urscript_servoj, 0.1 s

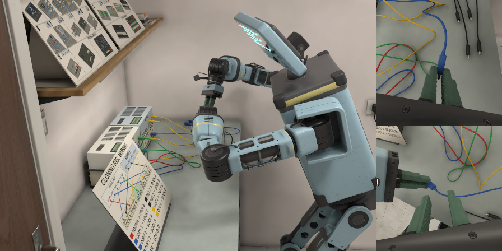R joints 101 60 -59 124 95 -79 35, 446 -187 233, 25 45 -86, 53 -81 -27, 28. L joints 98 18 -78 106 73 -62 -20, 452 -99 138, 14 -61 -78, -94 17 -31, 9. Torso joints 441. Base. Camera 279 1609 900, 13 -92 -37, -99 -12 -5
servoj([1.7593, 1.0420, -1.0341, 2.1704, 1.6591, -1.3858, 0.6061]) # right
rq_move(190) # right
servoj([1.7152, 0.3190, -1.3693, 1.8517, 1.2691, -1.0775, -0.3464]) # left
rq_move(234) # left
set_torso([0.441])
set_base([0.000, 0.000, 0.0000])

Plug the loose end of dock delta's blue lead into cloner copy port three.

servoj([1.7515, 0.9188, -1.0458, 2.1799, 1.5817, -1.3286, 0.8158]) # right
servoj([1.6894, 0.4364, -1.3299, 1.8806, 1.3808, -0.9872, -0.7177]) # left
rq_move(238) # left
